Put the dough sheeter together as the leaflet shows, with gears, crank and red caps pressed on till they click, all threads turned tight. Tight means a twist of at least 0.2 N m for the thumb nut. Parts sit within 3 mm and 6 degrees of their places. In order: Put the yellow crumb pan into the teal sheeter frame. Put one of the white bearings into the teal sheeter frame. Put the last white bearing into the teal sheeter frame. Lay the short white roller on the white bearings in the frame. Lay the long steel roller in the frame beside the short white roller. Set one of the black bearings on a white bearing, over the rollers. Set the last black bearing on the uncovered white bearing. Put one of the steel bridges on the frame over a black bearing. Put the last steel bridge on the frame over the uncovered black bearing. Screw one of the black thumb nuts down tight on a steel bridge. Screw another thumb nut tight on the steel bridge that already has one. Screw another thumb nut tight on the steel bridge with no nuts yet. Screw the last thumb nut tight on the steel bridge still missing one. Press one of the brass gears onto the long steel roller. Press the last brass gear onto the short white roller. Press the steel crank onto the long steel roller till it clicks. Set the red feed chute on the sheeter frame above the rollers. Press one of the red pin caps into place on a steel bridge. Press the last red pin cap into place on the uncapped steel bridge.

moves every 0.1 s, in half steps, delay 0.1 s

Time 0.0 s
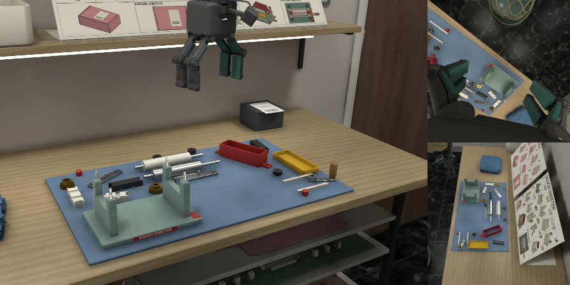C521 R501552465500600500435500424112e608441476

hold
R512512515
R528530541500502500497
R543544564500506500500
R548550573500508500494e528512541
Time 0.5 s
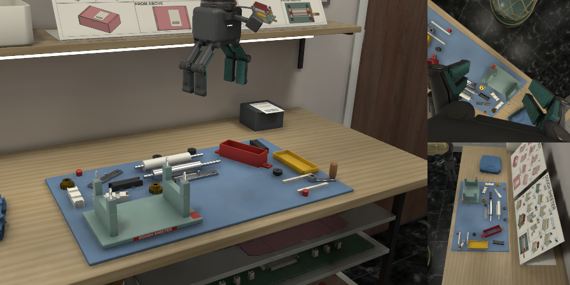C521 R503555469500600500435500424109e609441478

R550552575500506500500
R550554575500506500495
R552554577502508500500
R552554575502510500495e524516536
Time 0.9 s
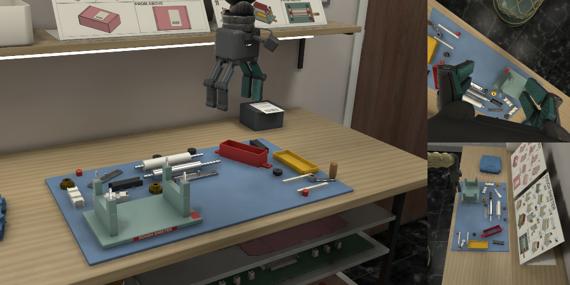C521 R515568487499600499431499428098e615444487

R550552575500510500500e527520541
R552554575500508498495e524520538
R552552577502508498500e522520534
R550552575502510500494e522520536
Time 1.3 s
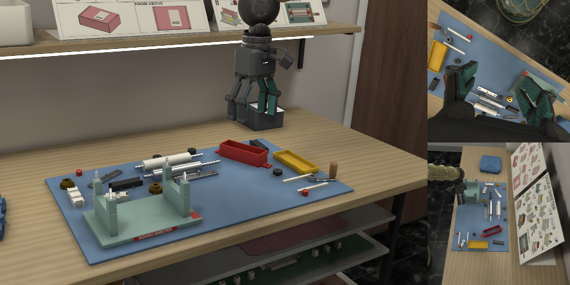C521 R526580504500600499426499433088e621448496

R550552575502510500500e520522536
R552554577502510500495
R550554577502510500500
R550552575500510500500
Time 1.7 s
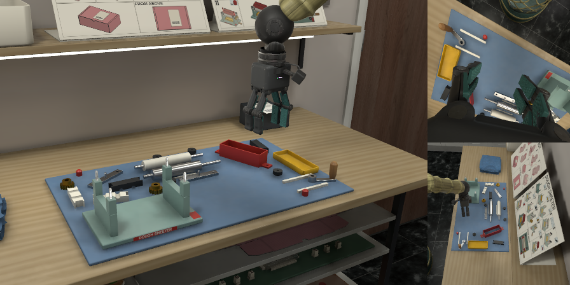C521 R537591521500600500421500438077e626454504

R550552575500510500497e520532538
R552554577502510500500e520534540
R552554577502508500500e518534538
R550554573502508498500e518536536
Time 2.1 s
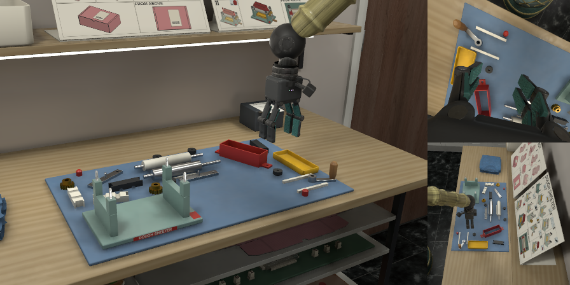C521 R548603537500600499417499444074e630460513

R548552573502508500500e518538536
R550554575502508500500e520538536
R548552571502506500500
R543552560500506500500
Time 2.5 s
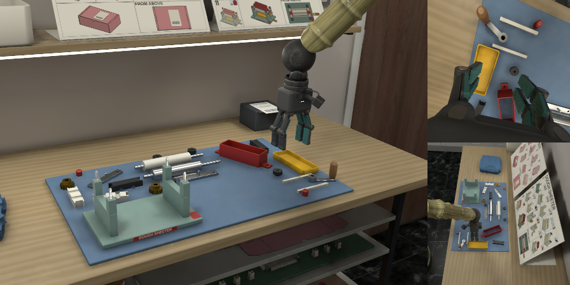C521 R558613552500600500414500449074e635469521

R531546545
R517540526502502500500
R507528513
hold
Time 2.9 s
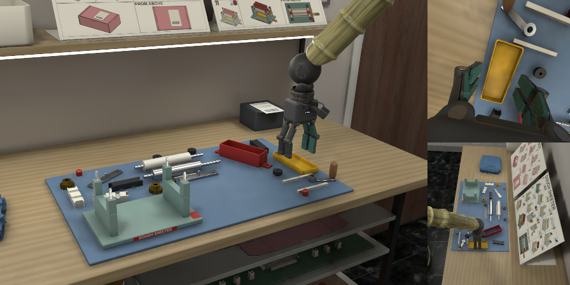C521 R565624562500600499413499451074e636476527

hold
hold
hold
hold
hold
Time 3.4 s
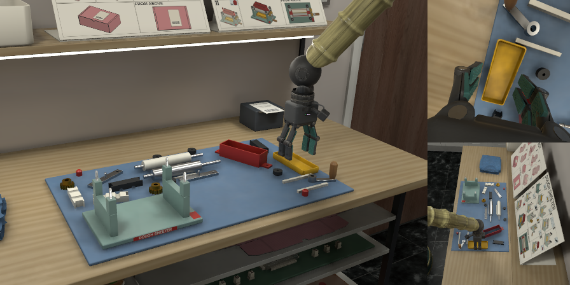C521 R565625562500600500413500451074e636477528

R500498498
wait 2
R498500498
R495508494500502498500
R493514493
R495518494
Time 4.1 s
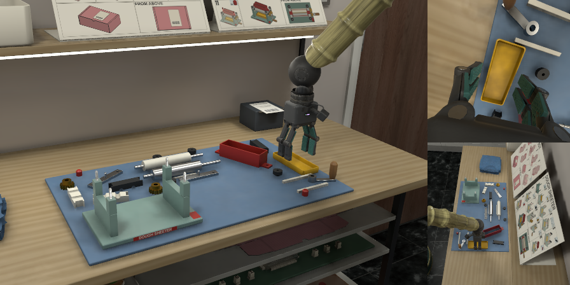C521 R564626562500600500412500452074e634477527

R498518498e499514510
R502514500e501514510
R500510500e499508506
R498504498e498504502
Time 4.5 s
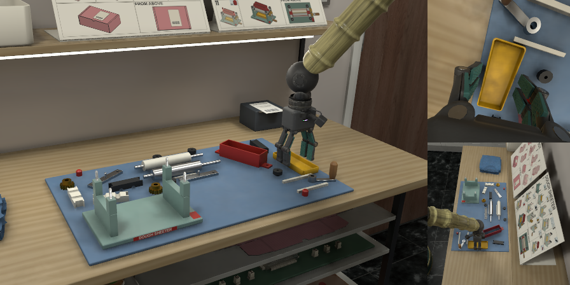C521 R564630561501600500412501452074e633479529

R500502498e498502500
Re498502500
R500500500
R498500500500500500480
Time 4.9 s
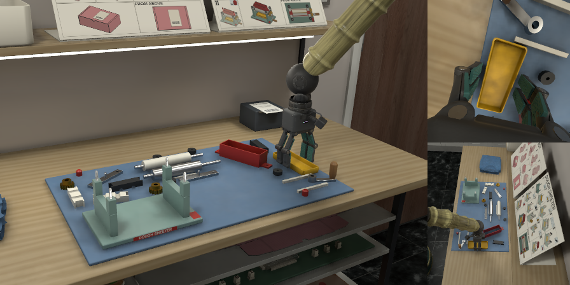C521 R564631561501600500412501452074e632480529

hold
hold
hold
hold
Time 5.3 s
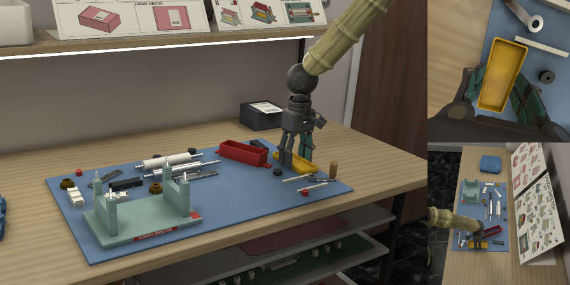C521 R564631562501600500412501452058e632480529

hold
R495480494500502500495
R491460489500506502500
R480448480502510502500
R471448471504514502500
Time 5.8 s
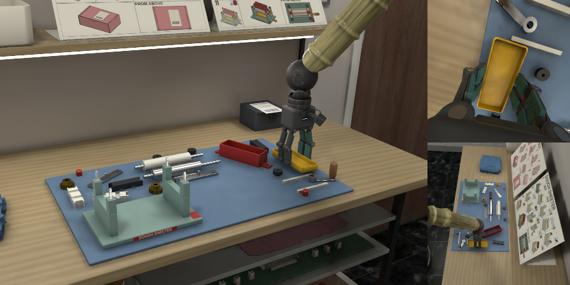C521 R563628561500600500412500453058e633477527

R453450459504520502500
R440456448502524502500e451460457
R427462439500528500500e439468458
R421470436496532498500
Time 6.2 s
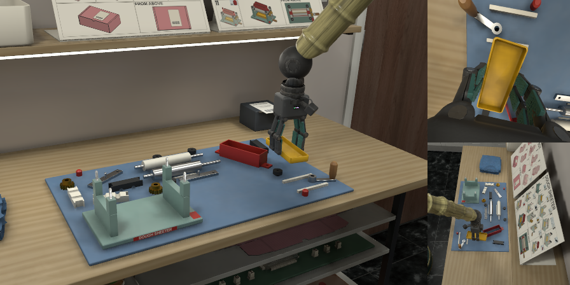C521 R554616552499600503406500466058e625468518

R421474434496536498500
R423476436498536500500
R425476438498536500500e434482451
R427476437498536500500e441486452
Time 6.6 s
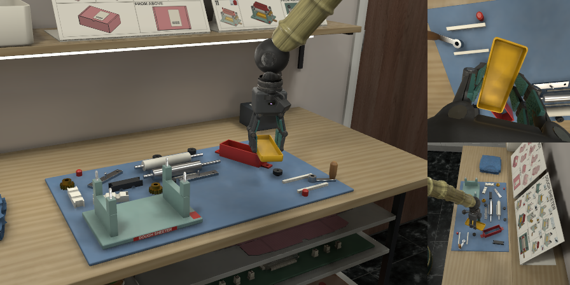C521 R537611539500600501400501492058e609462508

R429478441498536500500e440486450
R428478443500536500500e440486446
R427478441500536500500
R431478441500536502500
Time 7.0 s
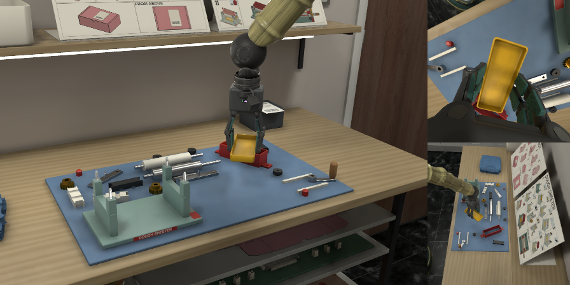C521 R522606526501600500402501519058e596459496

R432476443500536502500
R429478441500536500500
R429480441500536500500e448498441
R427480439500536500500
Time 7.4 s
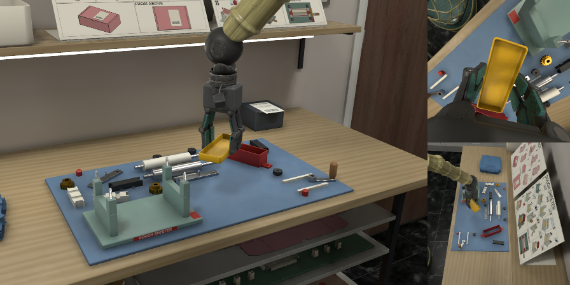C521 R507601513501600500411501545058e583457482

R425480438500536502500
R421482434500534502500
R418488432500534502500e447512433
R419494434500534500500e445518435
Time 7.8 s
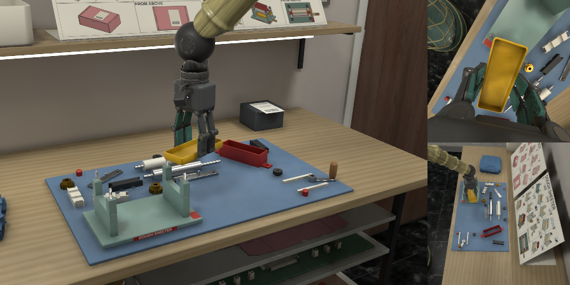C521 R493597501501600500424500564058e572457467

R421502438502530502500e445524437
R426508444502526502500e450528449
R439520454500520502500e462532482
R452530469498516502500e468534503
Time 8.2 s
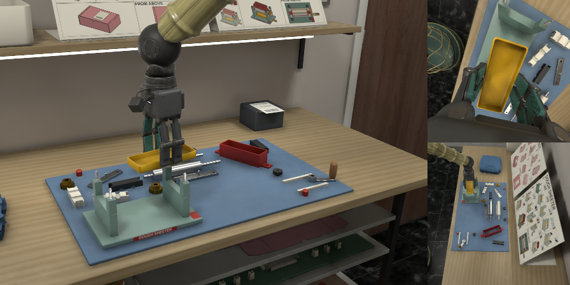C521 R474597486501600501443499582058e560462454

R466542483498512500500e469536509
R475546489498508500500e474538517
R485546492500504500500e483532528
R496540498e490524523
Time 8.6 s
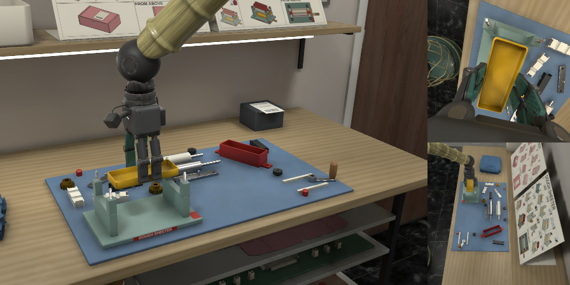C521 R465605481501600500451500587058e553470455

R502522502e495512513
Re498502504
hold
hold
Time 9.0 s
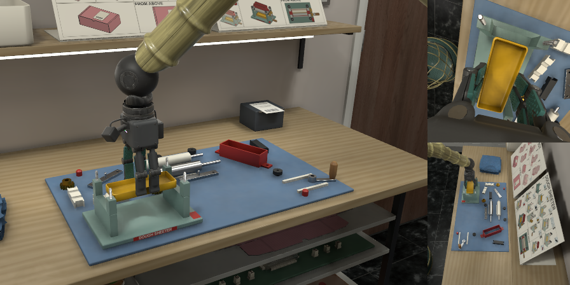C521 R465611481501600500451500587058e551474459

hold
hold
hold
R500500502
hold
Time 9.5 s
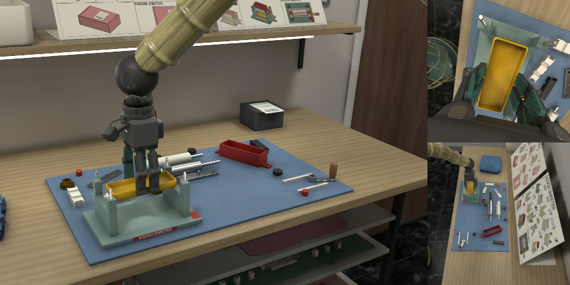C521 R465611481501600500451500587058e551473459

hold
hold
R502498498
R502506498
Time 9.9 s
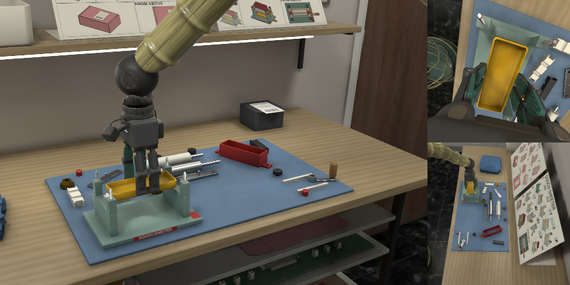C521 R465611481501600500451500587058e551474459

R500518498500500502500
R498532498
R498542500
R500546500
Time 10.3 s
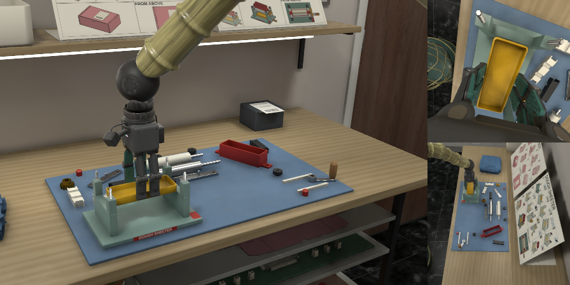C521 R465615481500600500451500587058e550475459

R500544500
R500538498
R500528498
R500518500
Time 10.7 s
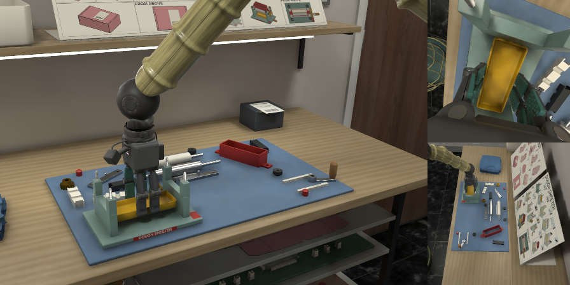C521 R465624481500600500451500587058e546481460

R502510500
R502504500
hold
R500500500500500500512
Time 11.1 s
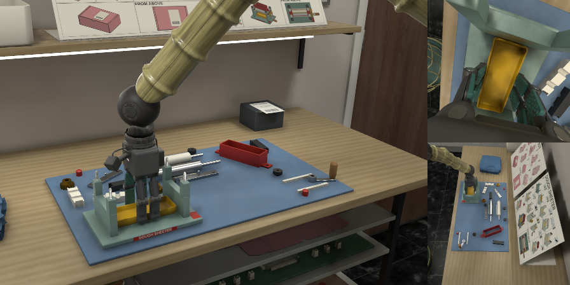C521 R465627481500600500451500587058e545482460

hold
hold
hold
hold
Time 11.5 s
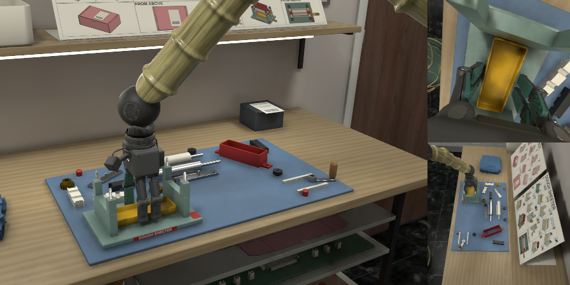C521 R465627481500600500451500587070e545483460

hold
R500476500
R500452500e520472502
R500440500
R500442500
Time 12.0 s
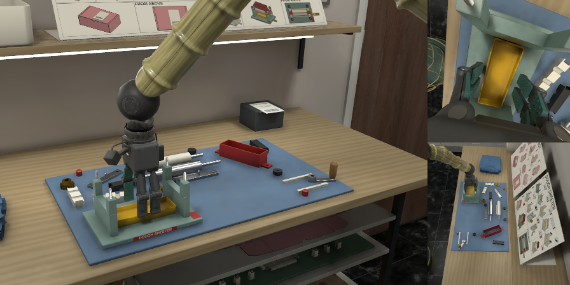C521 R464624481500600500451500587070e547480460

R500442500
R500438498
R502428498
R500422500e532464495
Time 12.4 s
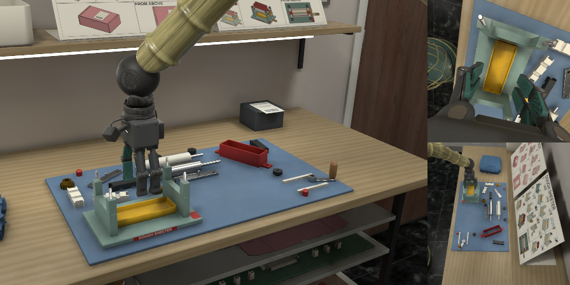C521 R465609481499600500451500587070e552472458

R500434500e528470499
R500452500
R498474500
hold
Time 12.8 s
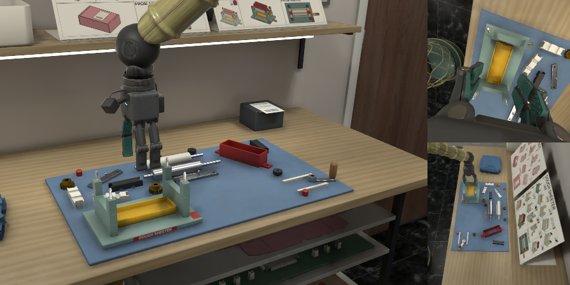C521 R465595481499600500451499587070e558465457

hold
hold
hold
B498500505
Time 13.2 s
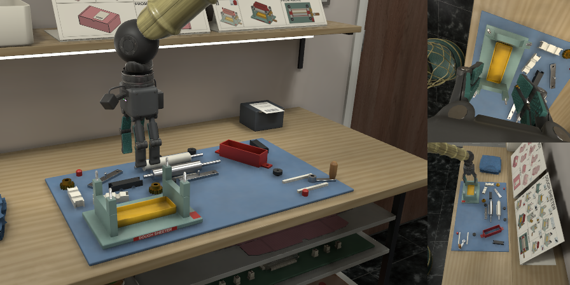C521 R465594481500600500451500587070e558465457

R500500500 B495500515
B491500526
R500498496 B487500536
R500498496 B483499546
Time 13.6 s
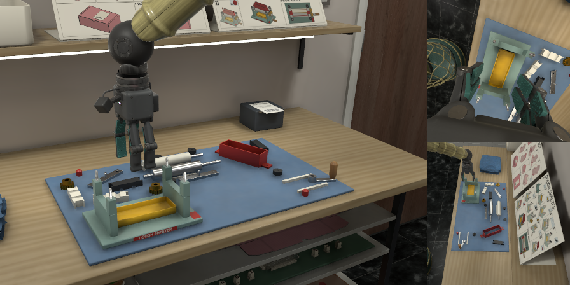C521 R462595473499600500448500585070e556465453

R500498496 B480499555
B478499562
R500500498 B476498568
R500500498 B473498574
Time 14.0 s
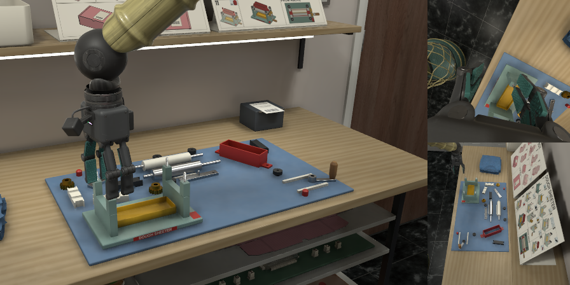C521 R455594446500600500437500578070e550465436

B472498577
B471498579
B471498581
R500500500 B471498580
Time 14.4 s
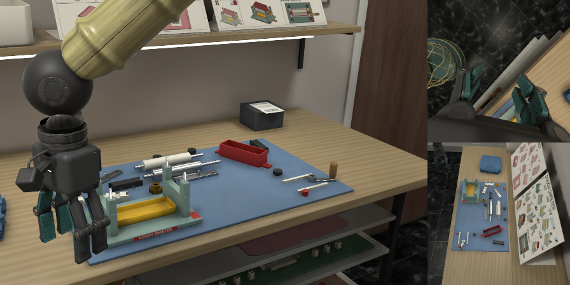C521 R452594392500600500419500559070e547465409

B472498578
B473498574
B475498569
B477498562
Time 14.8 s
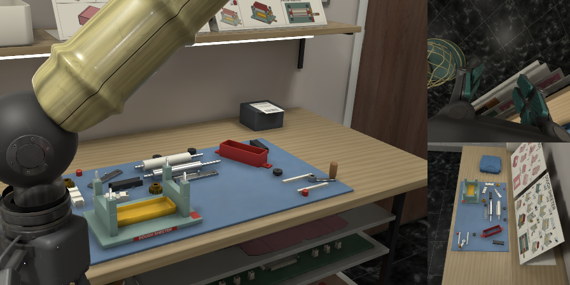C521 R459594350500600500409500541070e549465383

R500500502 B480499554
B483499546
R498500504 B486499538
B490499528
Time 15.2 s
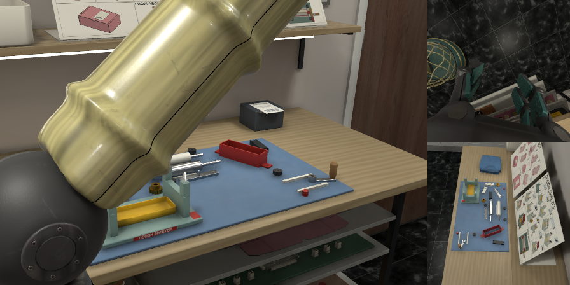C521 R474594312499600500403499523070e555465365

R500500502 B494499517
R498500504
hold
hold
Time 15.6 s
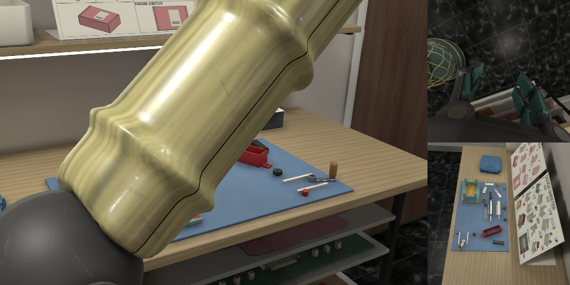C521 R480594302499600500402499517070e558465359

hold
hold
hold
hold
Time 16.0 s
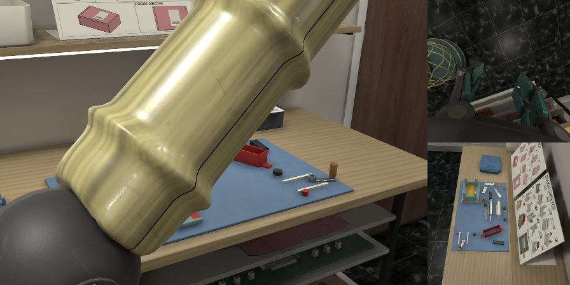C521 R480594302500600500402500518070e558465359

R486502540500498500500 B500500500
R474504581500494500500
R465504604500494500500e475492571
R465506608500494500500
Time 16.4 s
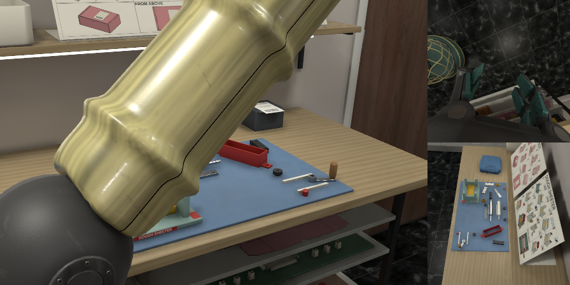C521 R477595310499600500401500516070e556464364

R465506606500492500500
R465504604500490500497
R465504606502492500500e478500573
R465506606502492500500
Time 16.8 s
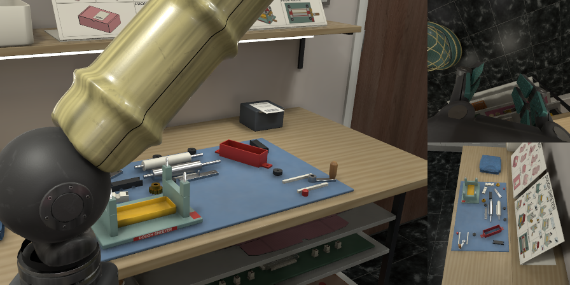C521 R470596330500600499401500511070e551463380

R465506606500490500500
R465504604500490500497
R465504606502490500500e484510574
R465504604502488500500e484514576
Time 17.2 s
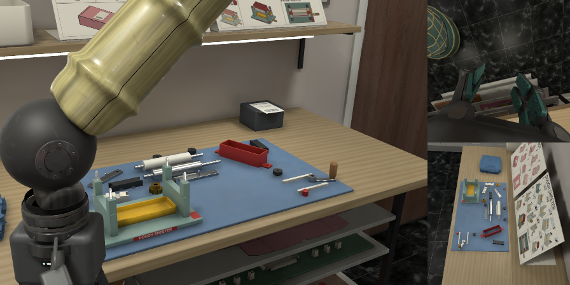C521 R462598356500600499400500503064e546464396

R463506604500488500500e486514574
R465506606500490500497e487516572
R467506604500490500500e489518572
R465504604502488502500e489522570
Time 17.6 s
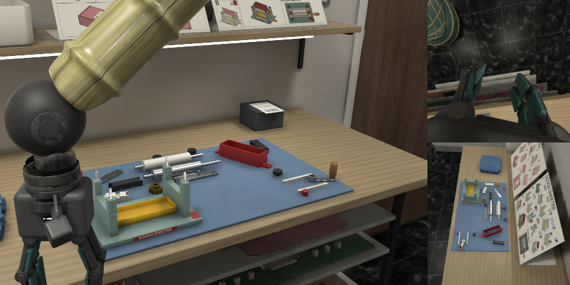C521 R454599379500600499400500494061e543468413

R465504606502488502500
R465504606500488500497
R465506604500488500500
R465506604502488500500e491532565
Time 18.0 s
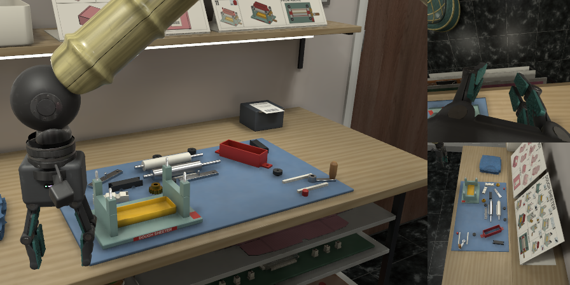C521 R446600402500600499401500485058e541473428

R465506604502490500500
R465504604500490502497
R465506606500488502500
R465506604500488502500e494542557
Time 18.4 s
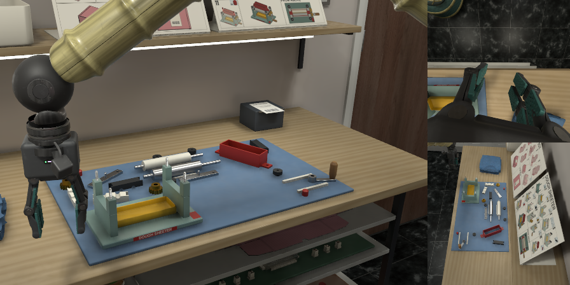C521 R438601424500600499403500477055e539480441

R465504604502490500500e494546555
R465506604502490500500
R465504604502490500500
R467506604500490502500
